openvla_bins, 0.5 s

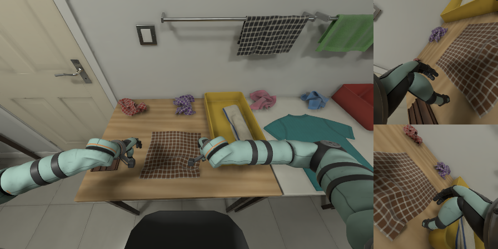R 64 120 581, -2 65 76, -10 -76 64, 51, tips 12 8 104, 18 71 105, 3 72 105. L -215 121 579, 2 65 76, -14 76 -64, 52, tips 13 -7 104, 18 -72 106, 3 -72 105. Base. Head 0 46. Camera 620, 0 -64 -77

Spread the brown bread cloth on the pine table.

109 174 157 129 132 128 164 128 128 128 128 128 128 128 128 128 148 174 158 128 126 129 165 128 128 128 128 128 128 128 128 128 128 128 128 128 128
